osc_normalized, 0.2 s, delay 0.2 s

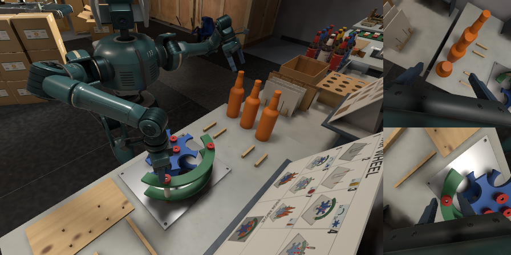R 554 -177 185, 0 0 -100, -96 30 0, 48. L 313 453 302, 50 18 -85, 35 -94 0, 110. Base. Camera 919 -362 724, -57 49 -65, 63 78 3

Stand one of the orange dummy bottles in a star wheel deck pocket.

[-0.144, -0.218, 0.055, 0.003, -0.007, 0.287, 0.13, 0.000, 0.000, 0.000, 0.000, 0.000, 0.000, -1.00, 0.000, 0.000, 0.000]
